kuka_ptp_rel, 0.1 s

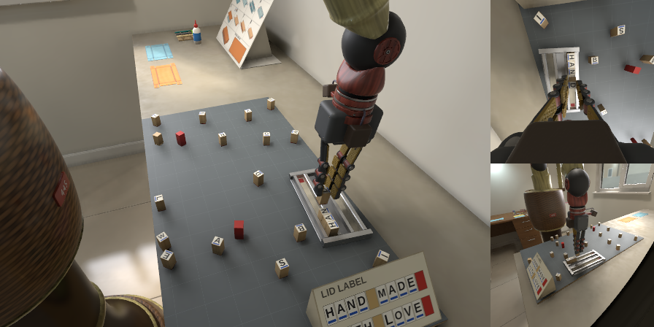R joints 2 48 30 68 0 38 87, 676 -25 101, -8 0 -100, -100 -2 8, 17. Torso joints 416. Camera 443 -407 522, 14 75 -65, 98 -20 -2

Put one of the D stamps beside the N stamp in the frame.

PTP_REL {A1 0.03, A2 0.69, A3 0.02, A4 -0.45, A5 -0.01, A6 -0.26, A7 -0.02}
GRIP(13.5)
